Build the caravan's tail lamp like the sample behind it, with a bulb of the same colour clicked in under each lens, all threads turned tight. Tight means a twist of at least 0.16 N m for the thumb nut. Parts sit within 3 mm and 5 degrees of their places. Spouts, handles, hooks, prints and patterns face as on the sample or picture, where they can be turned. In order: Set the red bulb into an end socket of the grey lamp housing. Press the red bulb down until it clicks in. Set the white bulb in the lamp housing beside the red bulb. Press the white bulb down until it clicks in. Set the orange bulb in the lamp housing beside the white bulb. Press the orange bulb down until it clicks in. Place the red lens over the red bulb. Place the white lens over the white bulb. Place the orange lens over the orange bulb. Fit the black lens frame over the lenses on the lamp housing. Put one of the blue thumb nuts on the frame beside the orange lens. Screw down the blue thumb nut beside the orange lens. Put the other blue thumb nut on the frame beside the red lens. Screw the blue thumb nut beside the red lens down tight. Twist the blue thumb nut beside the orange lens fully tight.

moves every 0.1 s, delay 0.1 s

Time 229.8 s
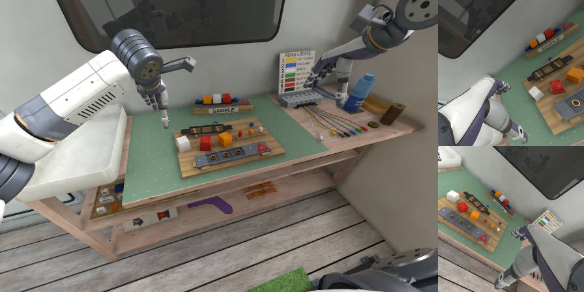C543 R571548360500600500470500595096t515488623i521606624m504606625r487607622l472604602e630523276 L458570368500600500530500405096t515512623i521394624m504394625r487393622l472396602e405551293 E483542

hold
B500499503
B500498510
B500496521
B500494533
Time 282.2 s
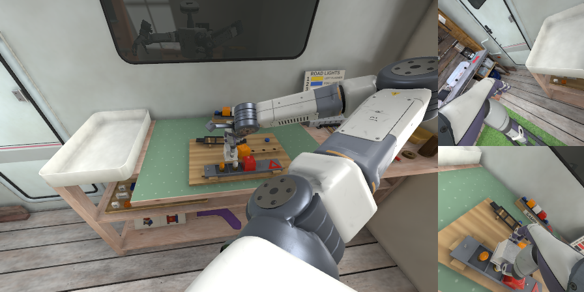C539 R513605380500600500484500599042t515517624i524574625m507574625r490543556l478542551e591527328 L378571304500600500585500448096t515512623i521394624m504394625r487393622l472396602e387553214 E441539

R507526498
R502519499
R501511500
R500505500
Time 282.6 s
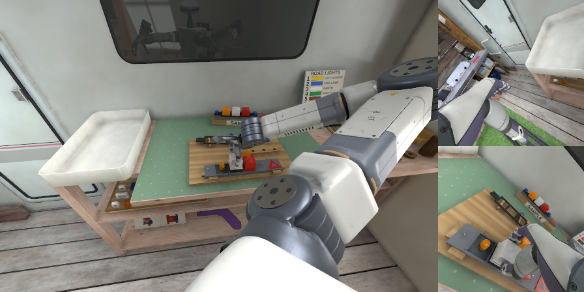C539 R518616377500600499486501599042t515517624i524574625m507574625r490543556l478542551e591527328 L378571304500600500585500448096t515512623i521394624m504394625r487393622l472396602e387553214 E441539

R500502500
hold
hold
hold
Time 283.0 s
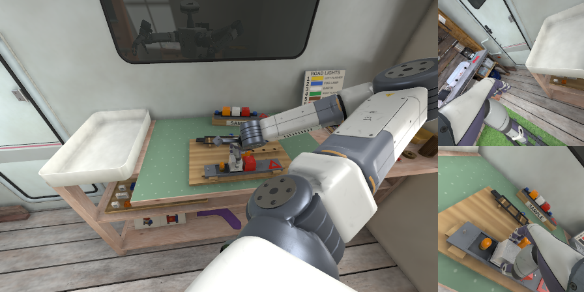C539 R518617377500600499487501599042t515517624i524574625m507574625r490543556l478542551e591528329 L378571304500600500585500448096t515512623i521394624m504394625r487393622l472396602e387553214 E441539

R500500500500500499500
R500501499
R500503499
R500506499
R500507500
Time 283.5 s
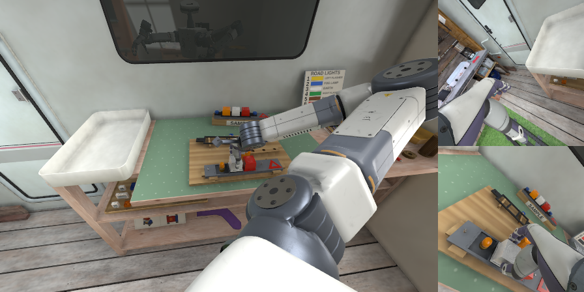C539 R518618377500600499486501599042t515517624i524574625m507574625r490543556l478542551e591528330 L378571304500600500585500448096t515512623i521394624m504394625r487393622l472396602e387553214 E441539

R500507500
R500506500
hold
hold
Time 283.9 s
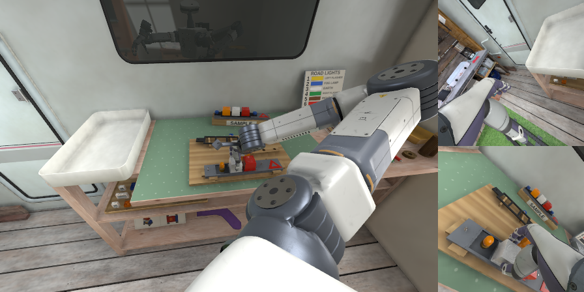C539 R518621377500600499487501599042t515517624i524574625m507574625r490543556l478542551e590529331 L378571304500600500585500448096t515512623i521394624m504394625r487393622l472396602e387553214 E441539

hold
Rt500508499i500496499m500496499
R500500500t499500500i500499500m500499500
Rt500498500i500502500m500502500
R500499500t500496500i500504500m500504500
R500497500t500490500i500511500m500512500r500499502l500499501
R500494500t500492500m500510500r500496504l500500503
R500490500t500496500r500499505l501498505
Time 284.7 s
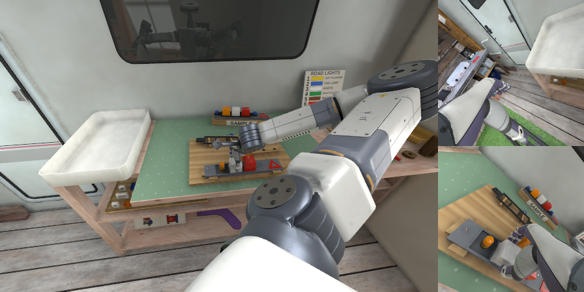C539 R518620377500600499487501599058t515509625i524582625m507582625r490543557l478541552e590529331 L378571304500600500585500448096t515512623i521394624m504394625r487393622l472396602e387553214 E441539

R500485501r500499503l500499503
R501480505501498500500r500501504l501498504
R502478511501496500500
R504481520500492500500r500501503l501499503
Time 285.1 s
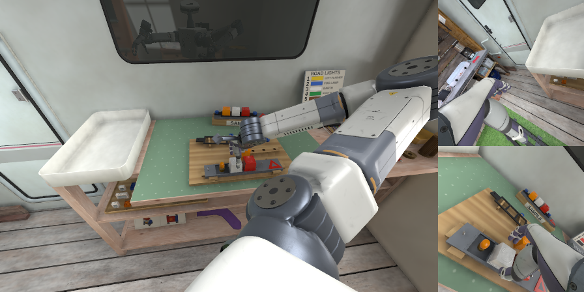C539 R518615378501600500486500599063t515507624i524586625m507586625r490541561l478540556e591527328 L378571304500600500585500448096t515512623i521394624m504394625r487393622l472396602e387553214 E441539

R505487528500488500500r500500502
R506495535500485500500
R506500537500484501500r500499501l500500501
R506504534500486501500r500499501e494500509
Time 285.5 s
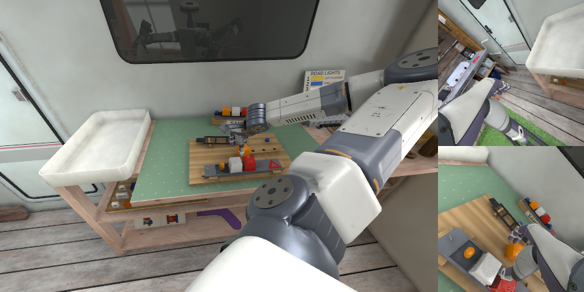C539 R520610387501600500472500596063t515507624i524586625m507586625r490541565l479539559e591523326 L378571304500600500585500448096t515512623i521394624m504394625r487393622l472396602e387553214 E441539

R505506527501489501500
R503508517501493500500
R502508509500496500500
R501507503
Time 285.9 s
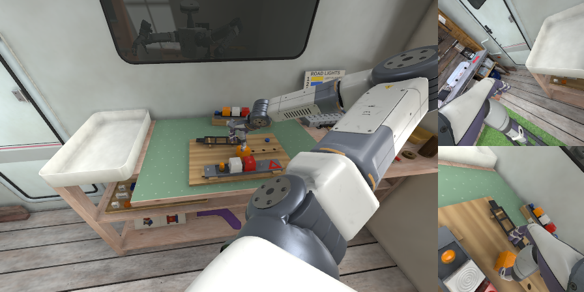C539 R522612398500600500458500591063t515507624i524586625m507586625r490540566l479539560e588524330 L378572304500600500585500448096t515512623i521394624m504394625r487393622l472396602e387553214 E441539

hold
hold
R500500500
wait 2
R501500500
R503500501
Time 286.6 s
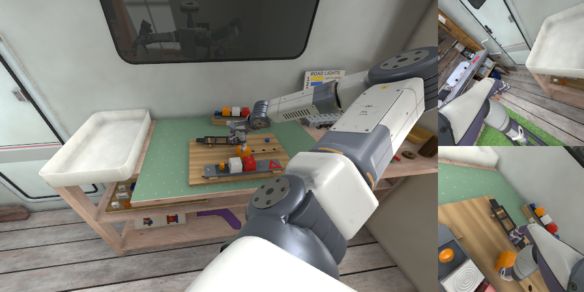C539 R522614399500600500456500590063t515507624i524586625m507586625r490540566l479539560e588524331 L378572304500600500585500448096t515512623i521394624m504394625r487393622l472396602e387553214 E441539

R507500502
R511500503
R513499503
R514499503
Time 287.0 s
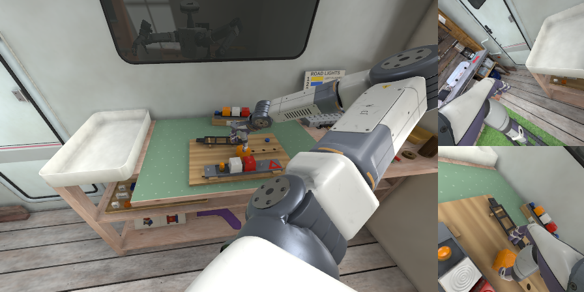C539 R524614400500600500456500590063t515507624i524586625m507586625r490540566l479539560e588523330 L378572304500600500585500448096t515512623i521394624m504394625r487393622l472396602e387553214 E441539

R512500503
R509501502500501500500
R505500501
hold
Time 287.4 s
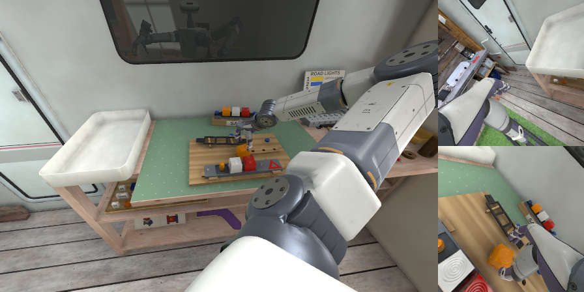C539 R529614401500600500457500590063t515507624i524586625m507586625r490540566l479539560e588521329 L378572304500600500585500448096t515512623i521394624m504394625r487393622l472396602e387553214 E441539

hold
hold
R500502500
R500505500
R499510500
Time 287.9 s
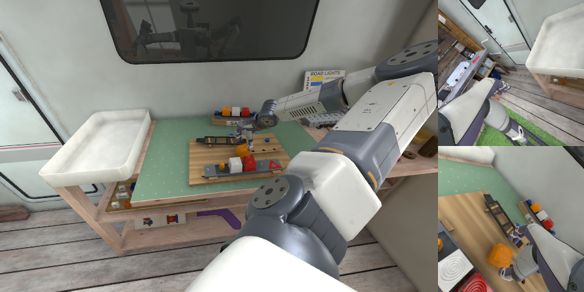C539 R530614401500600500457500590063t515507624i524586625m507586625r490540566l479539560e588521328 L378572304500600500585500448096t515512623i521394624m504394625r487393622l472396602e387553214 E441539

R499513500
R500516500
R500516500
R501514500
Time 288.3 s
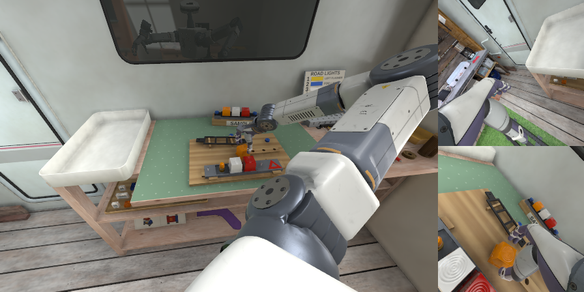C539 R529618401500600500457500590063t515507624i524586625m507586625r490540566l479539560e588524330 L378572304500600500585500448096t515512623i521394624m504394625r487393622l472396602e387553214 E441539

R500509501
R500505500
hold
hold
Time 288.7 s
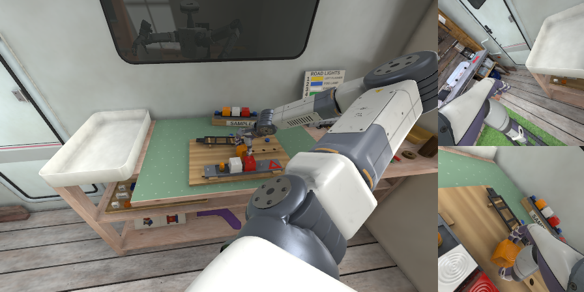C539 R529622401500600500457500590063t515507624i524586625m507586625r490540566l479539560e588526332 L378572304500600500585500448096t515512623i521394624m504394625r487393622l472396602e387553214 E441539

hold
Rt500512500i500488500m500488500
hold
Rt500511500i500489500m500489500
Rt500502500i499499500m500499500
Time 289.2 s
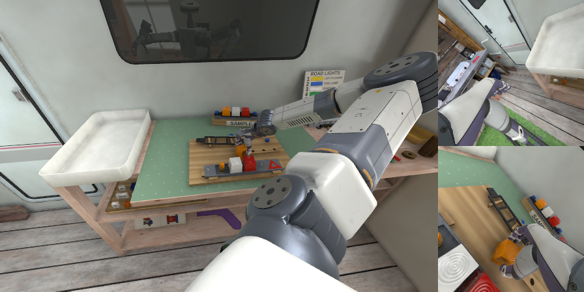C539 R529622401500600500457500590051t515513625i524579626m507580626r490540566l479539560e588526332 L378572304500600500585500448096t515512623i521394624m504394625r487393622l472396602e387553214 E441539

Rt501507499i499498500m500498499r500500498l500501498
Rt501513498i499495499m499495498r500500497l501500497
Rt501513498r500500497l501500497
R500498500t500514497i499491498m500491498r500500497l501501497
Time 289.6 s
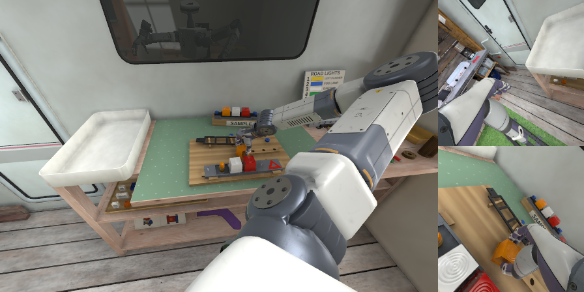C539 R529622401500600500457500590043t515518625i524576626m506576625r490540564l479539558e588526331 L378572304500600500585500448096t515512623i521394624m504394625r487393622l472396602e387553214 E441539

R500493500r500500497l501501497
R499488499r500500497
R497484497500501500500t501515497m500493498r500500497l500500498
R495480494500502500500
